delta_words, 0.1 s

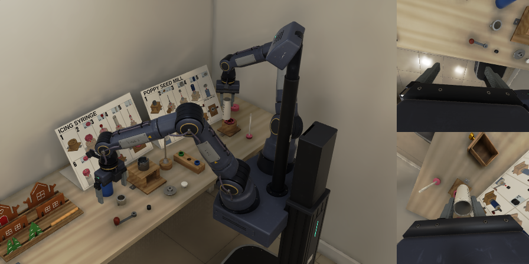R 147 1334 2053, 0 100 0, -100 0 5, 39. L -314 1280 1365, 0 100 0, 60 0 80, 110. Base. Camera 2322, 0 59 81, 100 -1 0

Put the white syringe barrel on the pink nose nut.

R right 16 down 16 away 31 ccw 4 close 10 L right 0 tipaway 0 B500500500
